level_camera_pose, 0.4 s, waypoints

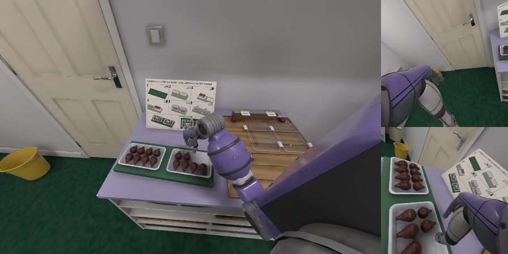R 2 479 387, 4 100 -3, -57 5 82, 24, tips 15 20 124, 15 75 126, 6 44 74, -10 40 66. L -546 178 -119, 0 100 0, 57 0 -82, 96, tips 15 12 123, 21 -106 124, 4 -106 125, -13 -107 122. Base. Head -34 42. Camera 1359, 0 68 74, 100 0 0
R501620347504600497443505582024t500500500i500500500m500500500r500500500 L364545220500600500557500418096t500500500i500500500m500500500r500500500 B500500500 E500500

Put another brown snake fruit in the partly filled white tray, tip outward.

R521614359504600496458506590024t500499500m500500501 E501500
